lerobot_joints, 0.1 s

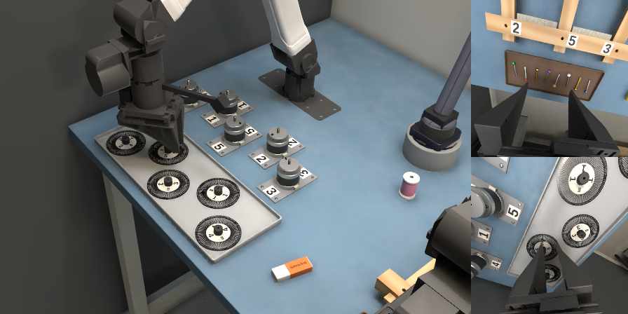R joints -1 21 96 63 90 48, 390 -271 848, -1 0 -100, 76 65 -1, 25. L joints -1 26 77 79 86 -1, 397 296 907, -2 -7 -100, 0 100 -7, 75. Camera 815 428 1532, -47 -59 -66, -78 62 1
{"right_j1.pos": -0.7, "right_j2.pos": 21.2, "right_j3.pos": 96.0, "right_j4.pos": 63.3, "right_j5.pos": 90.1, "right_j6.pos": 48.5, "right_grip.pos": 33, "left_j1.pos": -1.0, "left_j2.pos": 25.6, "left_j3.pos": 76.6, "left_j4.pos": 78.9, "left_j5.pos": 86.1, "left_j6.pos": -1.3, "left_grip.pos": 100}

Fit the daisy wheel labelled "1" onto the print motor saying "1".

{"right_j1.pos": 5.1, "right_j2.pos": 20.7, "right_j3.pos": 96.2, "right_j4.pos": 63.2, "right_j5.pos": 90.1, "right_j6.pos": 56.4, "right_grip.pos": 33, "left_j1.pos": -1.0, "left_j2.pos": 25.6, "left_j3.pos": 76.7, "left_j4.pos": 78.9, "left_j5.pos": 86.1, "left_j6.pos": -1.3, "left_grip.pos": 100}
